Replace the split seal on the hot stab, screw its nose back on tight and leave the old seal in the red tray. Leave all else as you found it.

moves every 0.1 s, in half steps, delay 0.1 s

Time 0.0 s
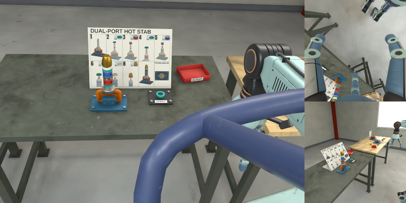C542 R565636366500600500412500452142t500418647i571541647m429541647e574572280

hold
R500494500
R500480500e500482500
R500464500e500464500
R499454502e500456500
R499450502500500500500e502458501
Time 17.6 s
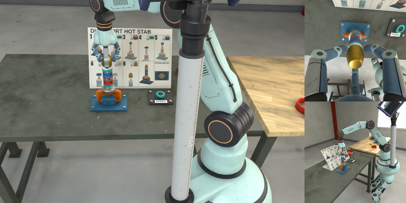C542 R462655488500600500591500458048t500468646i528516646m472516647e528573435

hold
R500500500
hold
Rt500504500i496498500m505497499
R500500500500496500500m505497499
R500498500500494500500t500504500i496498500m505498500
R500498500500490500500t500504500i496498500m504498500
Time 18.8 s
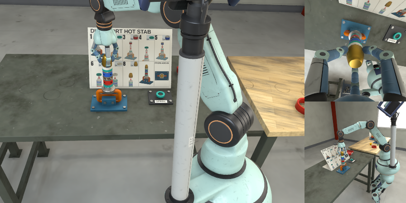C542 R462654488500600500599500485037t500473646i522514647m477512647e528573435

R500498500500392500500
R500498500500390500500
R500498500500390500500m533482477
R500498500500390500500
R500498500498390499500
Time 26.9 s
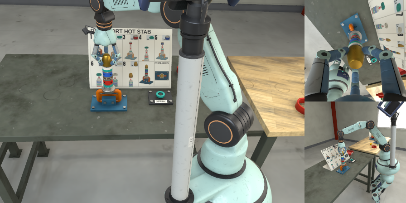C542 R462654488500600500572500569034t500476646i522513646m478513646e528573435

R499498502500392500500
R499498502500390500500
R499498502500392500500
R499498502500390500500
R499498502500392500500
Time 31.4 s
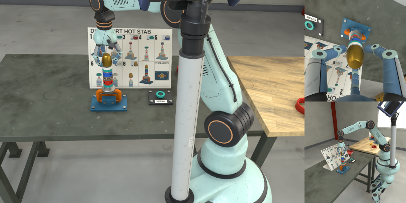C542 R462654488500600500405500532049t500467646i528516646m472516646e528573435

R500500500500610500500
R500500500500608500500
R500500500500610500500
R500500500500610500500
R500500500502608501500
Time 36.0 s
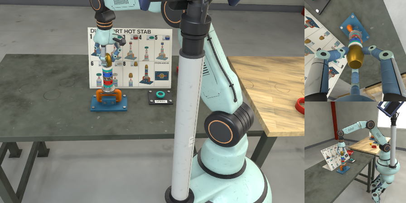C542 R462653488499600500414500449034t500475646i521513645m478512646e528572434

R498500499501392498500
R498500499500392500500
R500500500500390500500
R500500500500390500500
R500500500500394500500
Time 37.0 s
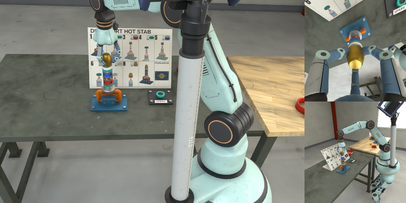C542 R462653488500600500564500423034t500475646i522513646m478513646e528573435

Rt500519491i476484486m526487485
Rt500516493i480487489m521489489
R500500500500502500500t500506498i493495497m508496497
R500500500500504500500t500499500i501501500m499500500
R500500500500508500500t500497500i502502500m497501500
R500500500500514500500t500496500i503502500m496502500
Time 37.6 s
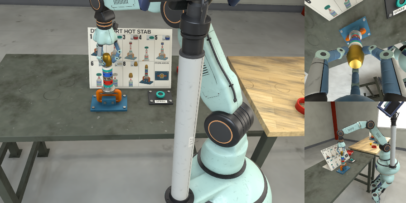C542 R462653488500600500563500422037t500474646i523513646m478514646e528573435

R500500500500530500500
R500500500500550500500i502501500
R500500500500572500500t500498500i502501500m498501500
R500500500500586500500
R500500500500592500500m498501501
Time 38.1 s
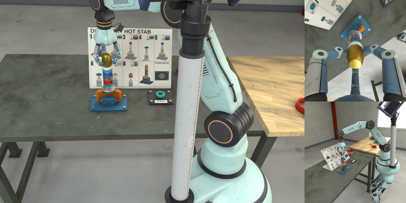C542 R462653488500600500520500402046t500469646i527516646m473516646e528573435

R500500500500594500500t500499501
R500500500500594500500i501500501
R500500500500594500500
R500500500500596500500
R500500500500594500500
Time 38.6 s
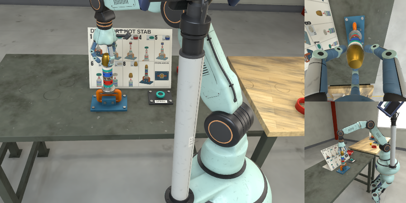C542 R462653488500600500436500423049t500468647i528516647m472517647e528572435

R500500500500596500500
R500500500500596500500
R500500500500594500500
R500500500500592500500
R500500500500576500500
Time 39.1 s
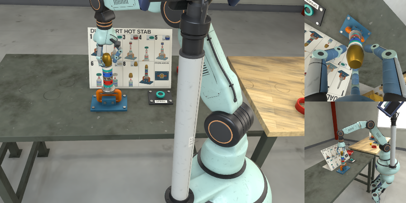C542 R462653488500600500400500494049t500468647i528516647m472517647e528572434

R500500500500552500500
R500500500500528500500
hold
hold
R500500500500498500500t500506500i495497500m505497500
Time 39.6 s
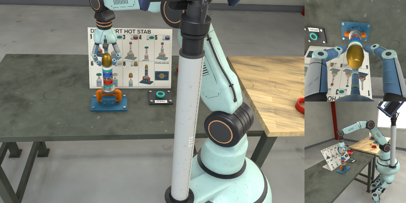C542 R462653488500600500407500536049t500468647i528516647m472517647e528573435

R500500500500496500500
R500500500500492500500t500506500i495497500m505497500
R500500500500484500500i495497500m505497500
R500500500500468500500t500501500i499500500m505497500
R500500500500450500500t500512495i486492494m514492494
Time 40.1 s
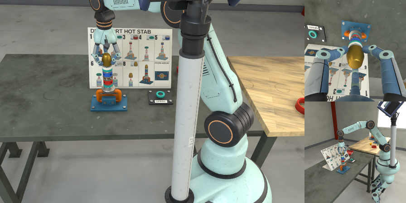C542 R462653488500600500404500529038t500473647i524514647m476514647e528573434

R500502500500430500500t500523489i474485484m526486484
R500500500500414500500t500524488i472483482m528485482
R500500500500406500500t500523489i474484484m527485484
R498498499500406500500t500525488i471482482m530483482
R498498499500404500500t500527486i468480478m532482478
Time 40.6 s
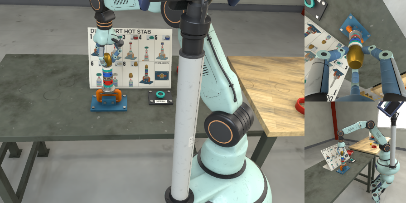C542 R462653488500600500412500453034t500475646i522513646m478513646e528572434

R498500499500406500500t500529485i467480477m534481477
R500500500500406500500
R500498500500404500500m533481477
R500498500500402500500
R501500498500404500500
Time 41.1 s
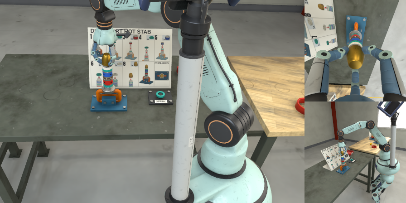C542 R462653488500600500473500404034t500475646i522513646m478513646e528572435

R501500498500406500500
R500500500500408500500
R500500500500426500500
R500498500500446500500
R500498500500472500500
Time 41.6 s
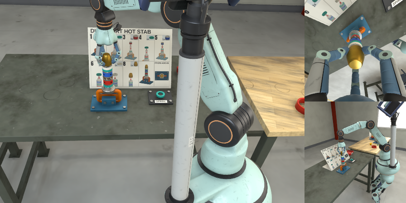C542 R462653488500600500554500416034t500475646i522513646m479513646e528572435

R500496500500490500500
R500492500
R500492500
hold
hold
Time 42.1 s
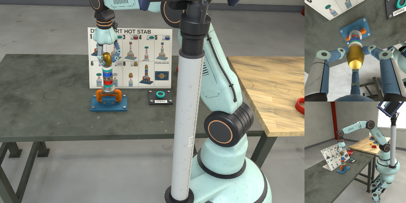C542 R462653488500600500565500424034t500475646i522513646m479513646e528572434

R500486500500506500500
R499474498500514500500
R490464493500526500500
R477458487500538500500
R457470477500544500500
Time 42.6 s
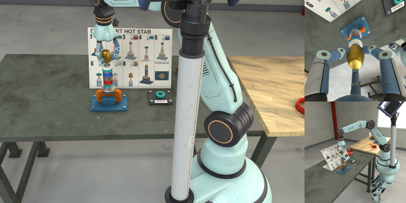C542 R460647487500600500552500415034t500475646i522512646m479513646e528572434

R438488468500548500500
R422504461500550500500
R416516458500550500500
R422536459500552500500
R435556465500550500500
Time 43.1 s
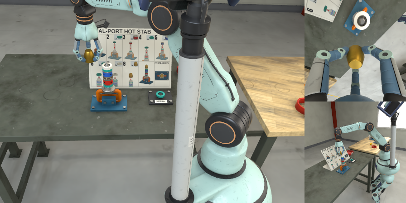C542 R441647478500600500508500400034t500476646i522512646m479513646e514581433

R451574474499550502500
R464588481499550502500
R473594486499550502500
R475594487499550502500
R477594487500550500500
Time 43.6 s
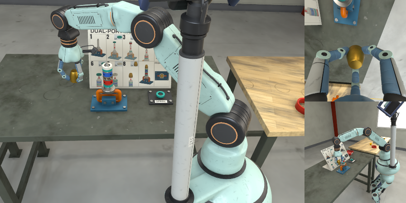C542 R430668472500600500465500406034t500476646i522512646m479513646e506590433

R477596487502550501500
R478596490502550501500
R484594491499550502500
R490588493499550502500
R495574496500550500500
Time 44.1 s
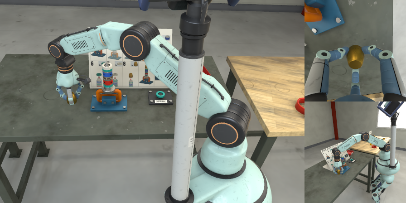C542 R424695469500600500426500433034t500476646i522512646m479513646e498602435

R496554499502546501500
R500536500502540501500t500528485i467479477m532479477
R500522500499530502500
R502512501499518502500
R502504501500508500500
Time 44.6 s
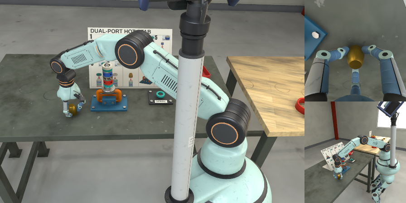C542 R423710468500600500406500467034t500475646i522512646m479513646e494609436

R501500498500502500500
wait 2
R500500500t500515494i481489491m518489491
Rt500499500i499500500m501500500
R500498500t500498500i502501500m498501500
R500496500t500496500i503502500m497502500
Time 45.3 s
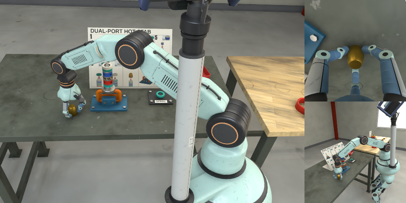C542 R423710468500600500404500471038t500473647i524513647m477514647e494610436

R500488500t500491500i508505500m492505500
R500474500t500490500i509505500m491505500
R502454501t500493500i506504500m493503500
R504432501t500498500i502502500m497501500
R509408505
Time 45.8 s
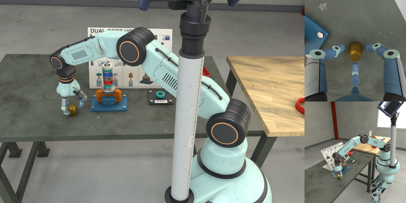C542 R423700468499600500404500471058t500463647i532518647m468519647e497604435

R514392508
R524382511
R529384515
R531380517
R532384518
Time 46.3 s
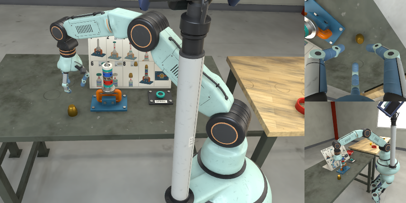C542 R429669472499600500404499471058t500463647i532519647m468519647e506589433

R542394520
R551406525
R567426536
R580454541
R585476545
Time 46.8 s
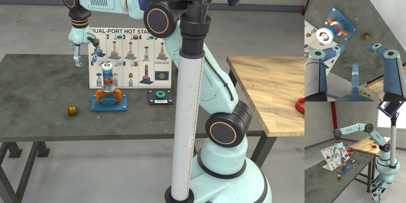C542 R446646480499600500404499471058t500463647i532519647m468519647e520577433

R582494542
R565512533
R547526524
R525548513
R509566507
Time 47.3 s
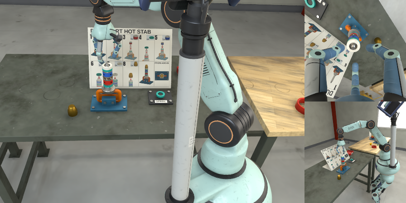C542 R462651488499600500404499471058t500463647i532519647m468519647e528572434

R501574502
R500570500
R500554500
R500532500
R500516500
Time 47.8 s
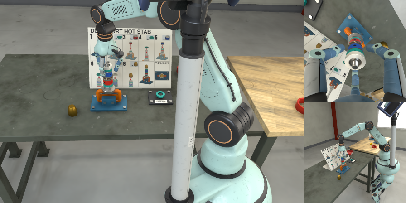C542 R462667488500600500404500471058t500463647i532519647m468519647e526575437

hold
hold
hold
Rt500512500i489494500m510494500
hold
Rt500511500i490494500m510494500
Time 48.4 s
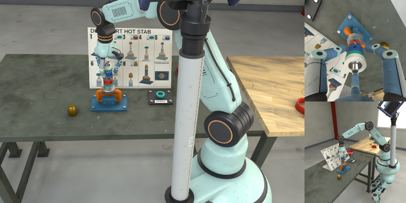C542 R462668488500600500404500471047t500469647i527516647m472516647e526575437

Rt500507497i491494496m510494496
Rt500516493i481489490m519489490
Rt500521489i474485484m525485484
R500492500t500520491i476486486m523487487
R500480500t500514494i483490491m516491492
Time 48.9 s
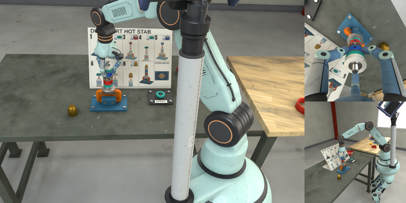C542 R462667488500600500404500471034t500475646i522513646m478513646e526575437

R501466498m517490492
R501454498t500515494i481488490m518489491
R500444500t500516493m519489490
R500444500t500518492i478486488m522487488
R500444500t500520490i475485485m525486485
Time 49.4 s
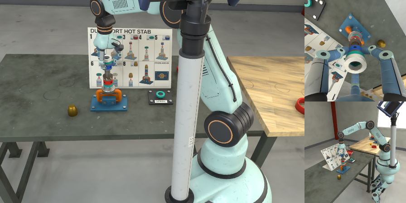C542 R462656488500600500404500471035t500475646i522513646m478513646e528573435

R502446499t500521490i474484484m526485485
R514450494
R532462484t500521490
R555478474
R576492466
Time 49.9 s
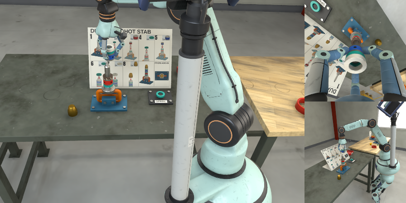C542 R468644485499600500404500471034t500475646i522513646m478513646e535567430

R588508461
R589528459
R579552462
R563574470
R548590478
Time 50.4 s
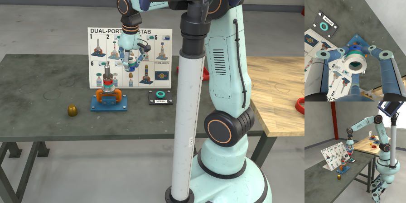C542 R490655475499600500404499471034t500475646i522513646m478513646e549558420

R536596483
R531600486
R531602486
R531600486
R527598487
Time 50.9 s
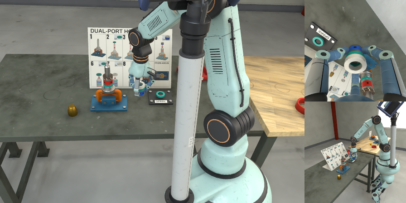C542 R499684471500600500404500471034t500475646i522513646m478513646e545561426

R522598490
R514594494
R507576496
R503554497
R501534498
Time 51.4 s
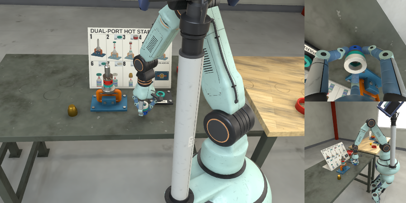C542 R503707469500600500404500471034t500475646i522513646m478513646e536570437

R500520500
R500510500
hold
R500500500
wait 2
Rt500511496i486491494m514491494
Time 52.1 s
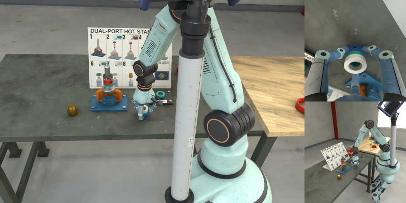C542 R503710469500600500404500471035t500475646i522513646m478513646e534572438

Rt500500499i499500500m501500500
R500498500t500498500i502501500m498501500
R500496500t500496500i503502500m497502500
R500486500t500491500i508505500m492505500
R500472500t500490500i508505500m492505500
R500450500t500494500i506503500m494503500
R498428501
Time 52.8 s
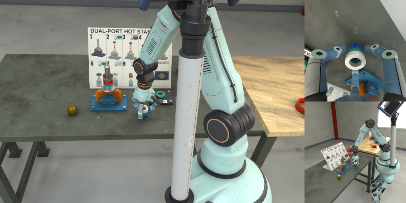C542 R503705469500600500404500471055t500464646i530518646m470518646e537568435

R490402506
R481386509
R471380513
R464382517
R459380520
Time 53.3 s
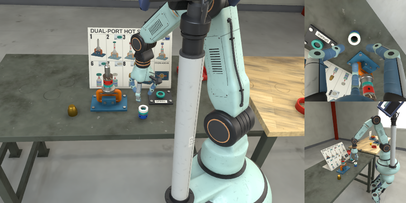C542 R498676471499600501404500471058t500463646i532518646m468518646e548559422

R457382521
R445396524
R433416531
R413442542
R401468547
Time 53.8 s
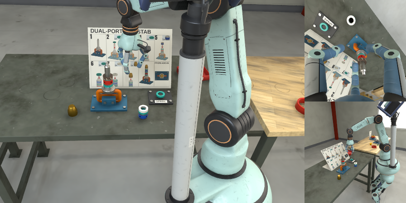C542 R485649477500600500404500471058t500463646i532518646m468518646e547560422

R406490544
R421508536
R445528526
R467548515
R486566506
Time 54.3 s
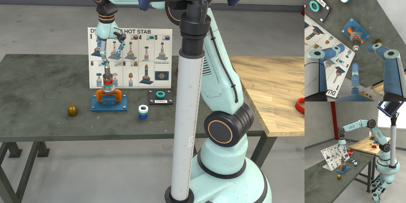C542 R463649488500600500404500471058t500463646i532518646m468518646e529572434

R497580503
R500584500
R500576500
R500556500
R500536500
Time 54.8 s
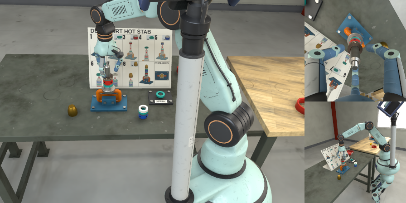C542 R462668488500600500404500471058t500463646i532518646m468518646e525575437

R500514500
hold
R502500499
hold
R500500500
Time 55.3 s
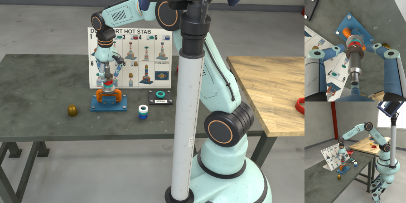C542 R462673488500600500404500471058t500463646i532518646m468518646e525576438

Rt500505500i495497500m505497500
Rt500511500i490494500m510494500
Rt500511500i490494500m510494500
Rt500501500i499499500m501500500
Rt500503499i495497498m505497498
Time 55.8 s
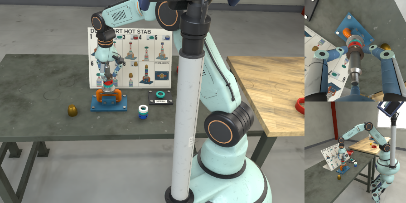C542 R462673488500600500404500471040t500472646i524514647m476514647e525576438

Rt500508497i489493495m512493495
R500498500t500513496i484491493m516491493
R500490500
R500476500
R500460500
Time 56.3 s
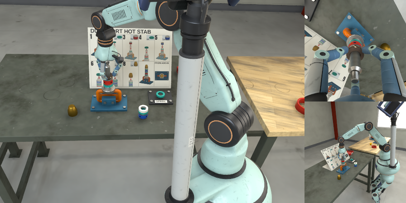C542 R462670488500600500404500471037t500473646i523513646m477513646e525576437

R500446500
R500442500
R500440500
R500440500
R503440503
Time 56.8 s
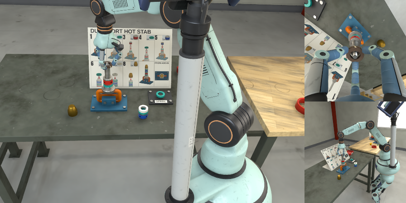C542 R462656488499600500404500471037t500473646i523513646m477513646e528573435

R516450511
R530464519
R551482533
R572496546
R590504555500502500500
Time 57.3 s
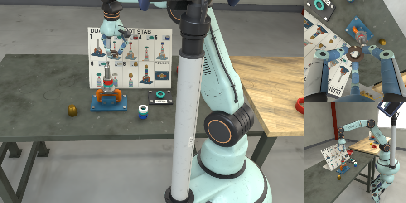C542 R473646495499600500404500471037t500473646i523513646m477513646e534569435

R601512562
R605520563
R603530563
R599536561
R597540561501502498500
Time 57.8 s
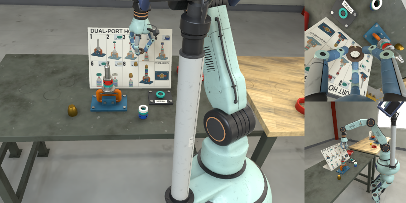C542 R498651510499600500404499471037t500473646i523513646m477513646e543568438

R599544561
R597544561
R599544561
R600544560
R599544561
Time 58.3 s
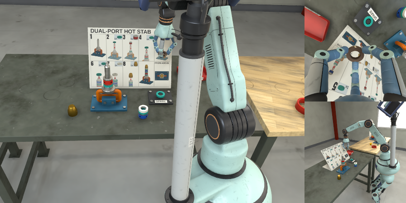C542 R526663527499600500404499472037t500473646i523513646m477513646e550572448

R597544561501502498500
R597544561
R599544561
R597542561
R596544558
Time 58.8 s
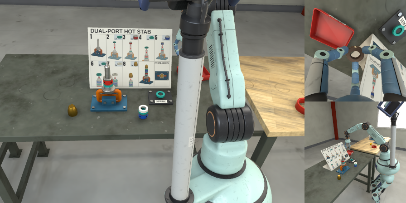C542 R553676544500600499404500473037t500473646i523513646m477513646e559581462

R581548550502502501500
R562550538
R540558526
R521564514
R507550506
